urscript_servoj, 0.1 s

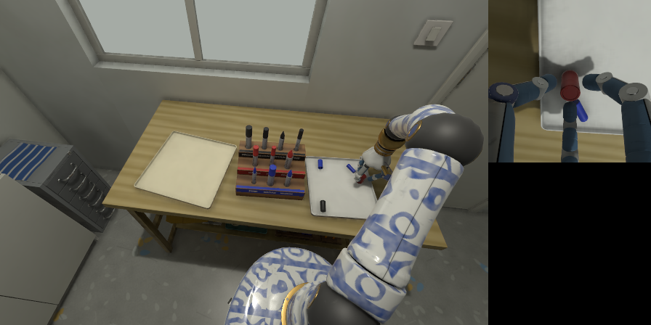R joints 29 51 5 81 -5 49 -91, 557 -232 44, 0 1 -100, 35 94 1, 36, tips 0 -26 147, 22 13 146, -22 13 147. Torso joints 534. Base. Camera 14 161 751, 61 8 -79, 13 -99 0
servoj([0.4997, 0.8848, 0.0937, 1.4054, -0.0858, 0.8635, -1.5957])
rq_move(191)
set_thumb([0.000, -0.026, 0.147])
set_index([0.022, 0.013, 0.146])
set_middle([-0.022, 0.013, 0.147])
set_torso([0.534])
set_base([0.000, 0.000, 0.0000])

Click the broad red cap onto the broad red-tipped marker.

servoj([0.4993, 0.8921, 0.0930, 1.4101, -0.0870, 0.8489, -1.5944])
set_index([0.023, 0.013, 0.146])
